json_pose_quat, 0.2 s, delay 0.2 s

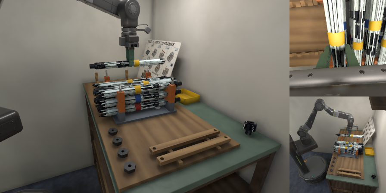R 548 -384 206, 0 1 -100, -70 -71 -1, 31. Base. Camera -151 -734 343, 87 34 -37, 37 -93 1
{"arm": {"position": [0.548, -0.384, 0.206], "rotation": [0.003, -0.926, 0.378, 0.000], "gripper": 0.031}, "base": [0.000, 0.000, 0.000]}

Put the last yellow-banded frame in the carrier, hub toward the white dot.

{"arm": {"position": [0.538, -0.395, 0.162], "rotation": [0.001, -0.925, 0.379, 0.000], "gripper": 0.000}}
